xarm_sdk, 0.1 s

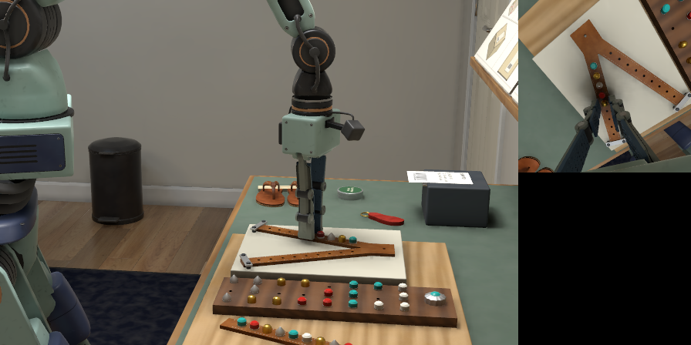R 467 -121 58, 1 0 -100, -65 -76 0, 20. Base. Camera 119 -1340 498, 20 94 -27, 98 -21 0
arm.set_servo_cartesian([467.2, -121.3, 58.1, 180.0, -0.4, -40.2])
arm.set_gripper_position(122)
base.move(0.0, 0.0, 0.0)

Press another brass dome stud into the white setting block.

arm.set_servo_cartesian([467.4, -121.4, 58.1, 180.1, -0.4, -40.3])
arm.set_gripper_position(158)
base.move(-0.1, 0.1, 0.0)
